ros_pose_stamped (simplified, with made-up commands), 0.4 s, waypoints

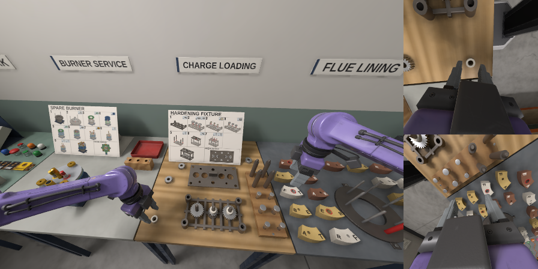R 440 -311 1067, 0 0 -100, 92 -39 0, 66. L 335 218 912, -7 -25 -97, -97 26 0, 40. Base. Camera 136 5 1482, 77 5 -63, 7 -100 0
right_pose: {position: {x: 0.4399, y: -0.3113, z: 1.0668}, orientation: {x: 0.833, y: 0.554, z: -0.002, w: 0.000}}
right_gripper: {position: 0.0656}
left_pose: {position: {x: 0.3350, y: 0.2178, z: 0.9123}, orientation: {x: 0.604, y: -0.786, z: 0.079, w: 0.105}}
left_gripper: {position: 0.0397}
base: {forward: 0.0000, left: 0.0000, turn_left: 0.000}

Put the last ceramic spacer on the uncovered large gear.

right_pose: {position: {x: 0.4398, y: -0.3111, z: 1.0669}, orientation: {x: 0.833, y: 0.554, z: -0.002, w: 0.000}}
left_pose: {position: {x: 0.3321, y: 0.2141, z: 0.8673}, orientation: {x: 0.607, y: -0.783, z: 0.079, w: 0.104}}
base: {forward: 0.0000, left: 0.0000, turn_left: 0.001}
